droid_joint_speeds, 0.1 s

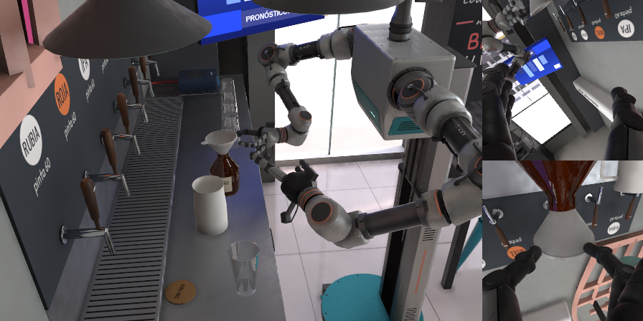R joints 73 36 -126 130 130 94 -157, 537 -130 203, 95 27 14, -28 96 0, 54, tips 0 -37 145, 23 103 129, 0 35 147, -23 102 129. L joints 47 94 -78 113 15 56 -71, 466 351 387, 33 -94 4, 79 30 54, 126, tips 0 76 145, 23 -74 147, 0 -74 147, -23 -74 147. Torso joints 852. Base. Camera 613 1325 1008, -5 -85 -53, -100 8 -4

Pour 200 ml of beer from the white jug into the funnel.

[-0.13, 0.68, 0.02, 0.28, -0.32, -0.38, -0.04, 0.57, 0.000, 0.000, 0.000, 0.000, 0.000, 0.000, 0.000, 0.000, 0.000, 0.000, 0.000, 0.000, -0.20, -0.47, -0.22, 0.17, 1.10, 0.24, -0.21, 0.00, 0.000, 0.000, 0.000, 0.000, 0.000, 0.000, 0.000, 0.000, 0.000, 0.000, 0.000, 0.000, 0.002, 0.000, 0.000, 0.00]
